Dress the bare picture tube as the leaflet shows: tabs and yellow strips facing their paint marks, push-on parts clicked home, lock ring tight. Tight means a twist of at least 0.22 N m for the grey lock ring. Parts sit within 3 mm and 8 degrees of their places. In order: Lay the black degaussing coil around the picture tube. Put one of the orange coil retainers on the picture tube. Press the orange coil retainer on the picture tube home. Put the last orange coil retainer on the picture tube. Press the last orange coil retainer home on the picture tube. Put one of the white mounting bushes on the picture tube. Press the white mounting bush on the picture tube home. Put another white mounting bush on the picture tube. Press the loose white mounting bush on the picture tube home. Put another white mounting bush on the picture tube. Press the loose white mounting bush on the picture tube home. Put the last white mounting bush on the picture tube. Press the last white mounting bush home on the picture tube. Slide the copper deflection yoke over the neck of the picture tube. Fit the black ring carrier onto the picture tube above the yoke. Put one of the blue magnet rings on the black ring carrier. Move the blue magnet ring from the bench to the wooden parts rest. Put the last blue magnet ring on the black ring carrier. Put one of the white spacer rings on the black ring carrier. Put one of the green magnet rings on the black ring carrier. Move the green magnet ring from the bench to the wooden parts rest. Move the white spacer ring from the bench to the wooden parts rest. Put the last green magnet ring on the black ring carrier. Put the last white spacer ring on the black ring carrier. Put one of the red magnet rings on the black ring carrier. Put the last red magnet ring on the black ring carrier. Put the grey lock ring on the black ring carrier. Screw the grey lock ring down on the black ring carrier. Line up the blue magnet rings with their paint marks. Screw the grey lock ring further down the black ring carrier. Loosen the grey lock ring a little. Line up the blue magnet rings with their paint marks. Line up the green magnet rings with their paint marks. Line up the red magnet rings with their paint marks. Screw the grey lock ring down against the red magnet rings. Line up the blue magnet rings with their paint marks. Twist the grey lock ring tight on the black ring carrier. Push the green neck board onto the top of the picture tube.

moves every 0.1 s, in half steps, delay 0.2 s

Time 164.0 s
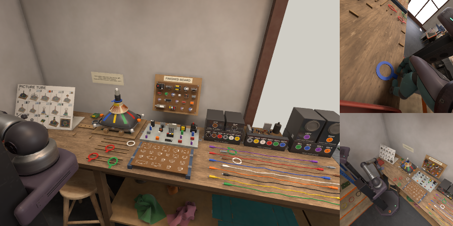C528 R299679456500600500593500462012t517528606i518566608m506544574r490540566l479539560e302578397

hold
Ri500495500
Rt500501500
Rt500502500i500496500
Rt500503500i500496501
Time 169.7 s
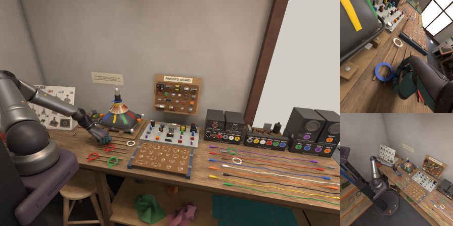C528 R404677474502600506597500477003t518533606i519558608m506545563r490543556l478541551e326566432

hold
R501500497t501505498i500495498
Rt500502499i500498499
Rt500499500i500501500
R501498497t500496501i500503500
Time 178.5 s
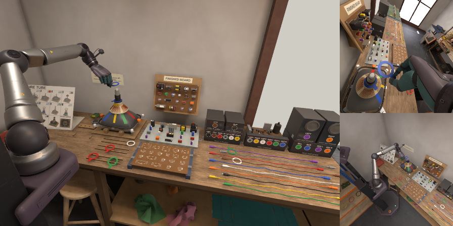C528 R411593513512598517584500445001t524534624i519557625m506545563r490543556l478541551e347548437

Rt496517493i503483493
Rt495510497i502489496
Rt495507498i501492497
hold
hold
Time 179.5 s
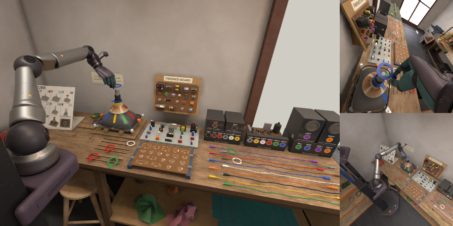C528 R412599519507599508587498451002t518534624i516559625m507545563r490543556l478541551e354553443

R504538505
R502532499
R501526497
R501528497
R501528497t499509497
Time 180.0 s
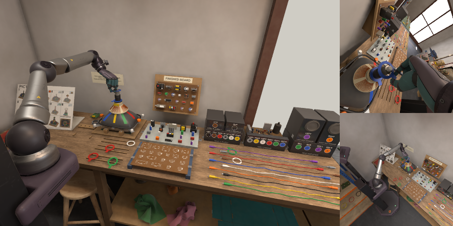C528 R412606520501598481596494474002t518534624i516559625m507545563r490543556l478541551e360559449

R501524497
R500516496
R499510492
R498506490t499511497i502488496
R500502489503500501500t499513496i502485495e485500495
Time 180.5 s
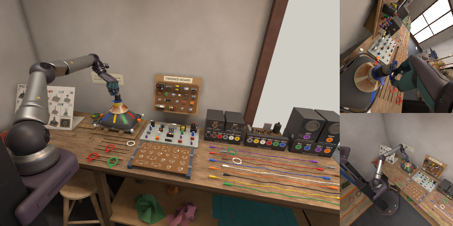C528 R413611520501598481596494474002t517535624i516559625m507545563r490543556l478541551e358560449

R503502492504500500500t499508498i502490497
R500502494t499509497i502488496
R496504495506500498500t499511496i503486495
R496506495509500496500t499513495i503484494
R499508492514500497500t499515495i503482493
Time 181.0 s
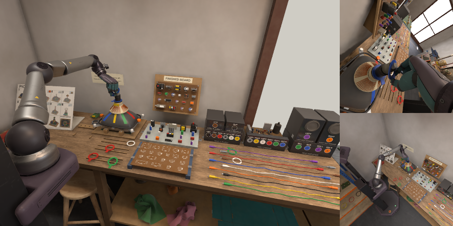C528 R412612519501599483596494474001t517535624i516559625m507545563r490543556l478541551e356559448

R501510491518500495500t499517494i503479491
R499512492518500497500t499519493i503477490
R497516493518500495500t499518493
R497518493518502495500
R495524498512514498500
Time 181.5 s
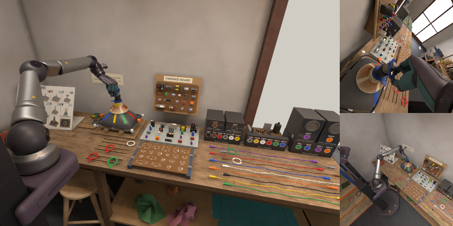C528 R412613519504600493596494473000t518537623i518560626m506545563r490543556l478541551e350557444

R493524503508526499500
R490528506502538499500
R488532507500542500500
R488530509500546500500t501513495i502486494
R495526508500544500500t502509496i501491496
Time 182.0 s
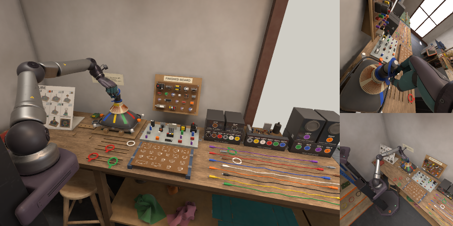C528 R411617520506600499591494460000t515543621i518549622m506545563r490543556l478541551e351562447

R498520505500532500500t500496503i497505503m500499512r500497510l501498509
R501514502t500497503i496504503
Ri498502502
R500506496t502503501i500499501
R501506497t502506498i501496498m499500500
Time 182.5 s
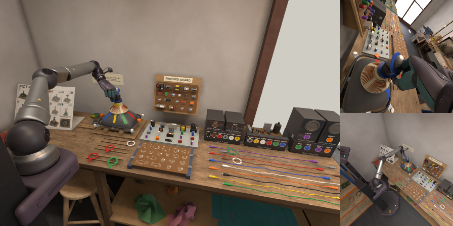C528 R410622521506600497580494440000t514539624i517552625m507543573r490540565l479539558e358568452

Rt502515495i502487495m500500497r500500497l500500498
Rt504524490i504479490
R501498497500500500500i504478490m500500497r500500497l501500497
Rm500500497r500500497l501500497
Rm500500497
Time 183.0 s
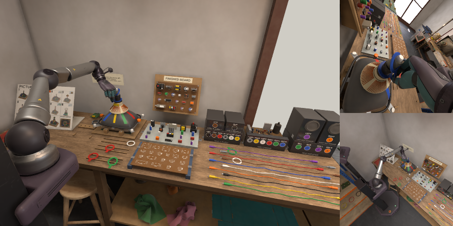C528 R410622521506600497579494440000t513542624i517551625m506544572r490540563l479539558e359568452

Rm500500497r500500497l500500498
Rm500500497r500501497l500500498
Rm500500497r500500498
R503500497t504517493i503484493m500500499
Rt503502498i501499498m500500504r500500502l500500502
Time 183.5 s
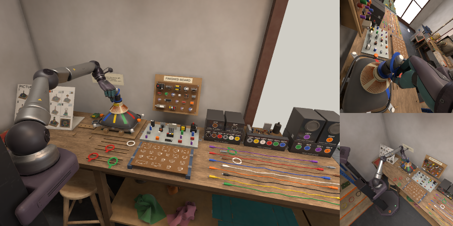C528 R410622521506600497579493439000t513542624i517550625m506544567r490540559l479540554e358568452

Rt502489500i498512500m500500506r500501505l500501504
Rt502486500i498516500m500500506l500499505
R501496497m500499504r500500504l500499504
R501490497t500493501m500500502
R501482497m500500501r500500502
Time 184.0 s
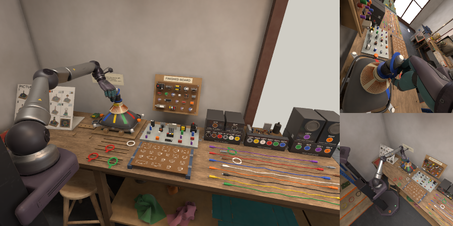C528 R410622521506600497579493440006t515532624i515562625m506544573r490541564l479539558e358568452

R501474497r500500501
R501476497
hold
hold
hold
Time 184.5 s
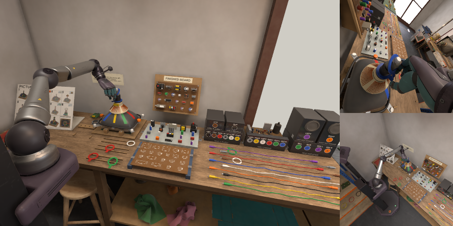C528 R410618521506600497579493440012t515527625i515566625m506544574r490540566l478539559e359567452

hold
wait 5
R503484497
R503468497
R503446497
R503434497
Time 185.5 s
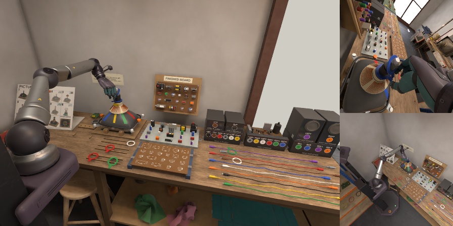C528 R410617521506600497579493440012t515527625i515566625m506544574r490540566l478539559e359566451

R501434497
R501444497
R501462497
hold
hold
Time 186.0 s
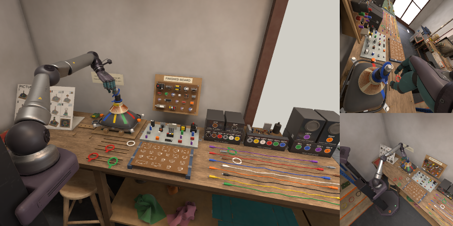C528 R410606521506600497579493440012t515527625i515566625m506544574r490540566l478539559e363562451

hold
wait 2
Rt500496501i500506502m500500505
Rt500484502i501518503m499503521
Rt500471501i504529501m498525542
Rt500466497i507531497m497553544
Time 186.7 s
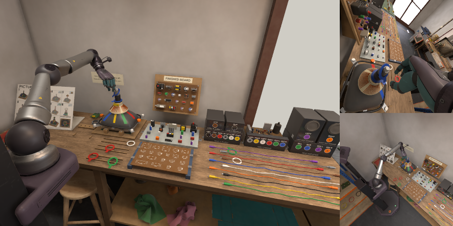C528 R410604521506600497579493440016t515525625i515570626m506543577r490540566l478539559e363562451

Rt500475496i506522496m501556529
Ri505511497m502537508
Rm502518500
hold
hold
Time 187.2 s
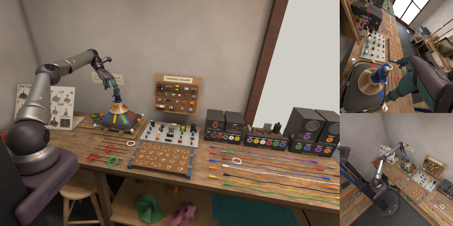C528 R410604521506600497579493440096t515489623i523605624m506601625r490540566l478539559e363562451

hold
hold
R507496497500490500500t500514502i500486502m500490500
R514492497501476502500t500516502i500484502m500488500
R521486498501458502500t500514501i500487501m500488500
R525482499501444502500t500503500i500496500m500495500
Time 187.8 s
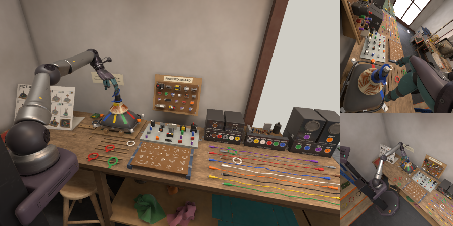C528 R410604521506600497582494443083t515498625i523594626m506598625r490540566l478539559e361561450

R526482501501430502500t500502500i500499500m500495500
R527482504501420504500t500502500m500499500
R526484505501414504500t500510500i500496500m500496500r500500499l501501499e465432443
R523488508501412504500t500501500i500499500m500498500r500500501l501500500
R520490512501412502500t501509500i500495500m500493500r500500498l500500499
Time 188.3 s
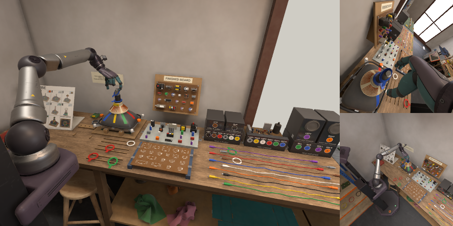C528 R415601522504600500599496486069t515506625i523589626m506591625r490540566l479539559e353549441

R516492513501412502500t500496500i500502500m500499500r500500501l500500501
R512496515499412503500
R509498513499412503500
R508498514501418502500t500497499
R505498513501424502500
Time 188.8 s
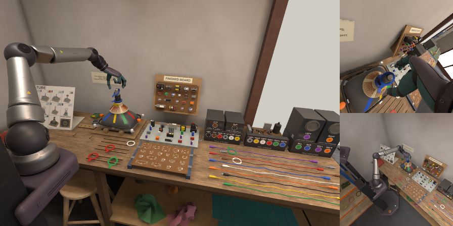C528 R418600525501600500589499545068t515506625i523589626m506589625r490540566l479539560e356535431

R504498511500438500500
R501498508500452500500
R501498504500470500500
hold
hold
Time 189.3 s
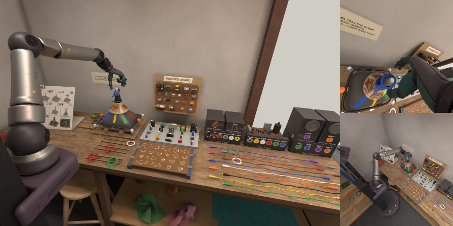C528 R418600528500600500564500577069t515504624i523589626m506589625r490540566l479539560e367527426

hold
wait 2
R501516497
R501534497
R501552497
R502556499
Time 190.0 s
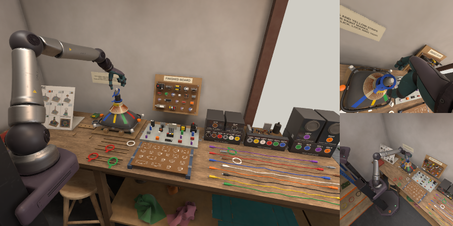C528 R418601528500600500562500578070t515504624i523589626m506589625r490540566l479539560e368527426

R501552497
R501544497
R501534497
R502524499
R505514502
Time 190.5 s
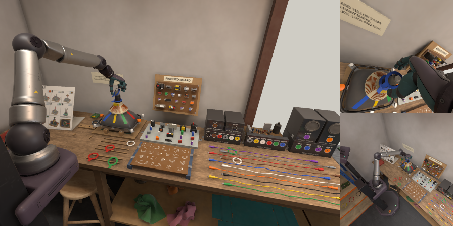C528 R418611528500600500562500578070t515504624i523589626m506589625r490540566l479539560e368529429

R509506507
hold
R506500500
R500500494
R498500490
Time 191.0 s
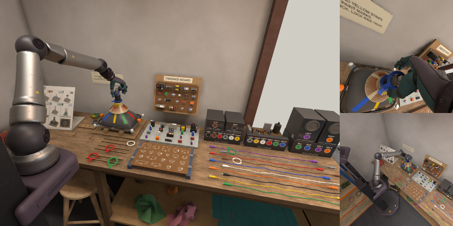C528 R419614529500600500562500578070t515504624i523589626m506589625r490540566l479539560e368531431

hold
R499498492
R496498489
R492496484
R492488486
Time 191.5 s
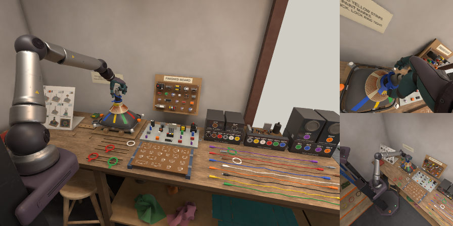C528 R419614528500600500562500578070t515504624i523589626m506589625r490540566l479539560e368530430

R496478489
R498462494
R500450496
R501440497
R501440497
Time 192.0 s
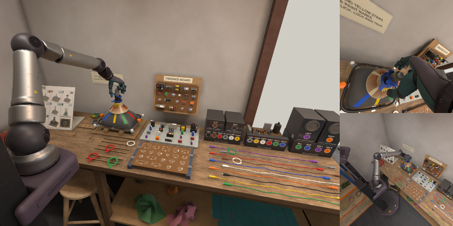C528 R417611526500600500562500578070t515504624i523589626m506589625r490540566l479539560e367528427

R501454497
hold
hold
hold
hold
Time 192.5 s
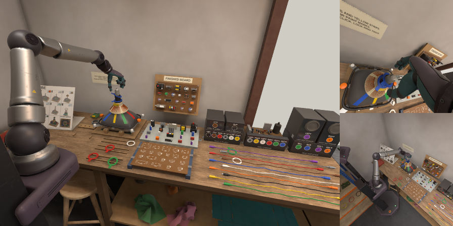C528 R417602526500600500562500578070t515504624i523589626m506589625r490540566l479539560e367526425

hold
R504498499500510500500
R503496497500524500500
R501496497500542500500
R499494498500558500500
R499494498500568500500
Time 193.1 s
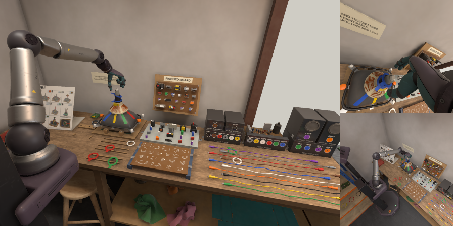C528 R418602526500600500567500574070t515504624i523589626m506589625r490540566l479539560e364528426

R501492497500570500500e446564542
R501492497500562500500e459560539
R501494497500550500500e476548533
R501496497500532500500
hold
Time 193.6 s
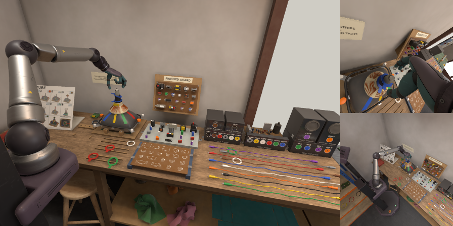C528 R417600526500600500592500539070t515504624i523589626m506589625r490540566l479539560e355538434

hold
hold
hold
R501520497
R501544497
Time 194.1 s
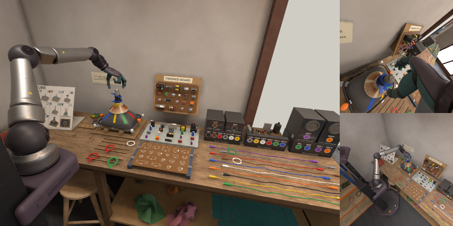C528 R417600526500600500596500529070t515504624i523589626m506589625r490540566l479539560e355540435

R501564497
R501572497
R503566497
R501554497
R503542497
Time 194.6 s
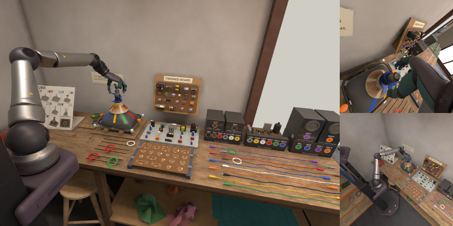C528 R417611526499600500596500529071t515503624i523589626m506589625r490540566l479539560e353543437

R501532497
R496518495
R489508494
R489498494
R493492494
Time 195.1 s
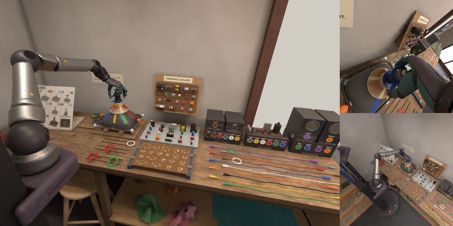C528 R417618526500600500596500529070t515504624i523589626m506589625r490540566l479539560e352545438

R499488496
R501488497
R501486497
R501486497
R501486497
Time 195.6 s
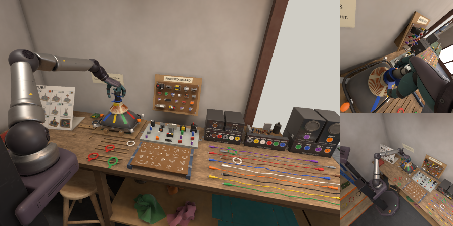C528 R415616526500600500596500529070t515504624i523589626m506589625r490540566l479539560e352545437

R502488499
hold
R504494499
R511496500
R516496502
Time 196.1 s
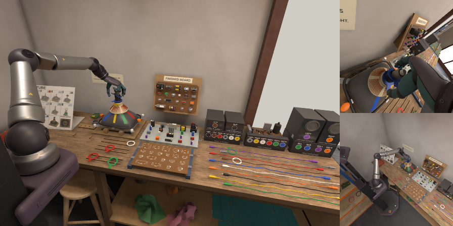C528 R415614526500600500596500529070t515504624i523589626m506589625r490540566l479539560e352544437

R516488502
R511478500
R506462498
R503450497
R503440497
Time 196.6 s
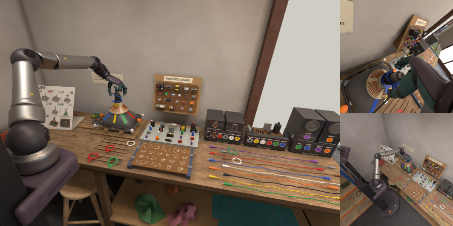C528 R417611527500600500596500529070t515504624i523589626m506589625r490540566l479539560e354543437

R503440497
R501454497
hold
hold
hold
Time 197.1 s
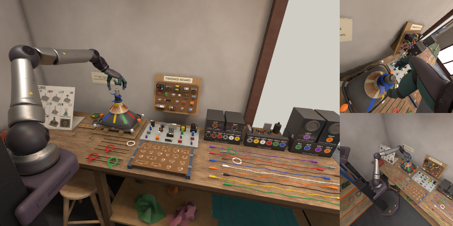C528 R418602526500600500596500529070t515504624i523589626m506589625r490540566l479539560e355540435

hold
R501496497500484500500
R499492496500470500500
R499490496500458500500
R498490494502456499500
R499492496502468499500
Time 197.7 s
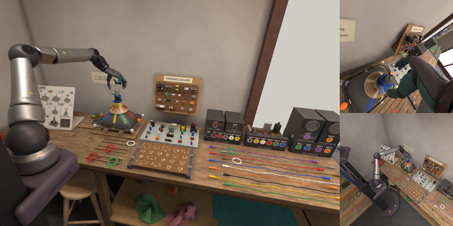C528 R417601526500600500593500538070t515504624i523589626m506589625r490540566l479539560e356537433

hold
R499498498500492500500
hold
hold
R503498497
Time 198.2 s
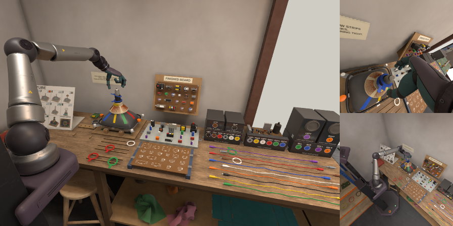C528 R417600526500600500585500553070t515504624i523589626m506589625r490540566l479539560e358533430

R503502497
R503520497
R501542497
R501560497e486524518
R501568497
R503562497
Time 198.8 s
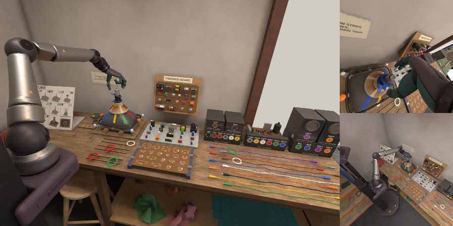C528 R417604526500600500585500553070t515504624i523589626m506589625r490540566l479539560e357534431

R501552497
R501540497
R501530497
R496518495
R492508490
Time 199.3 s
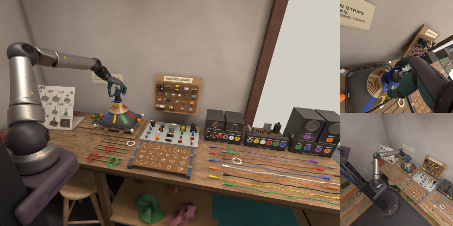C528 R417615526500600500585500553070t515504624i523589626m506589625r490540566l479539560e356538434

R492500490
R495492493
R499490496
R501488497
R503488497
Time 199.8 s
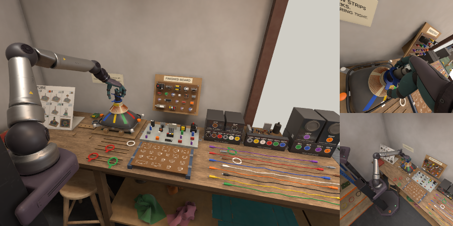C528 R415617525500600500585500553070t515504624i523589626m506589625r490540566l479539560e355538433

R503488497
R503488497
R504490499
R502492499
R504496499
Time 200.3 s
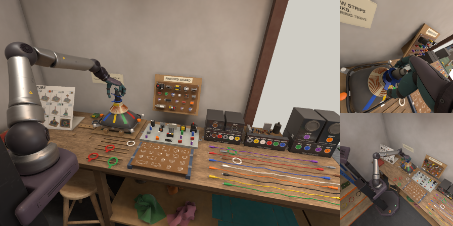C528 R416615525500600500585500553070t515504624i523589626m506589625r490540566l479539560e355537432

R509498501
R515496505
R515488505
R510478503
R504462500
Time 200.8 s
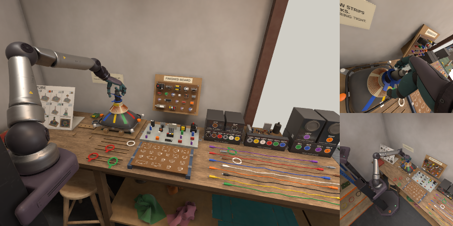C528 R417614526500600500585500553070t515504624i523589626m506589625r490540566l479539560e356537433

R504448499
R504440499
R504438499
R501456497
hold
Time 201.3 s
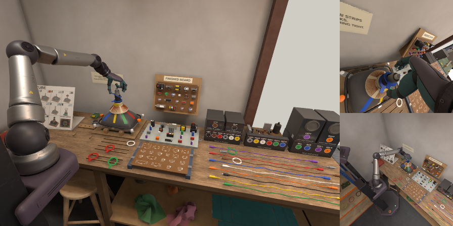C528 R418606527500600500585500553070t515504624i523589626m506589625r490540566l479539560e358534431

hold
R501496497
hold
hold
R500496496500502500500
R499492496
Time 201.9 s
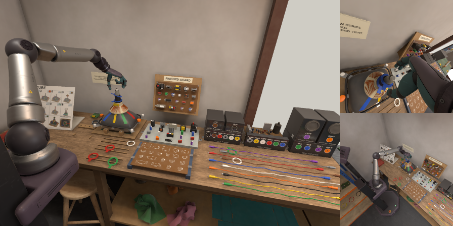C528 R418602527500600500585500553070t515504624i523589626m506589625r490540566l479539560e358534430

R499490496
R499490496500502500500
hold
R500494496500502500500
hold
R501498497
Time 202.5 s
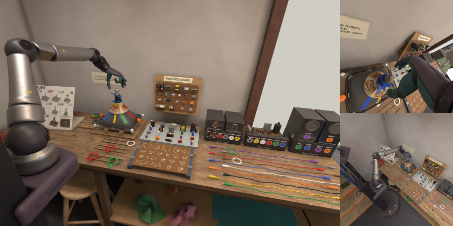C528 R417600526500600500585500552070t515504624i523589626m506589625r490540566l479539560e357534430

hold
hold
R501522497
R501544497
R501564497
R501572497
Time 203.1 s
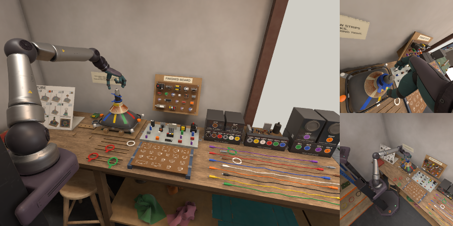C528 R417603526500600500586500552070t515504624i523589626m506589625r490540566l479539560e357534431

R501566497
R503554497
R503540497
R502530495
R495518493
